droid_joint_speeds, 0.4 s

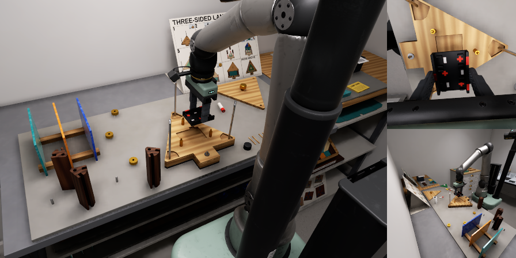R joints 14 3 10 122 -1 54 -93, 413 -28 129, 0 0 -100, 100 0 0, 61. Torso joints 462. Base. Camera -210 366 660, 66 -40 -63, -48 -88 6

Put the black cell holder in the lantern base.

[-0.08, 0.20, 0.05, 0.19, -0.06, -0.39, 0.17, 0.50, 0.000, 0.000, 0.000, 0.000]
